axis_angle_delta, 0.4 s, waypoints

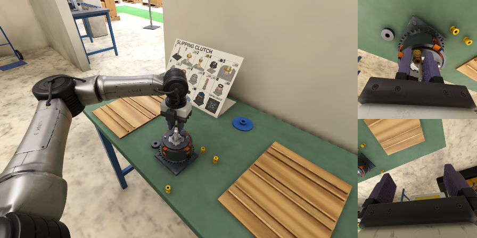R 534 1 392, 0 0 -100, 0 -100 0, 94. L 437 479 132, 0 0 -100, 56 -83 0, 24. Base. Camera 204 72 569, 39 65 -65, 86 -52 0

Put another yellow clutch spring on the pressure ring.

right position: 0.0 0.0 0.0
left position: 0.1 -0.2 3.9; rotation: 0.04 -0.19 0.98 0.4; gripper: 2.8
base: 0.0 0.0 0.0
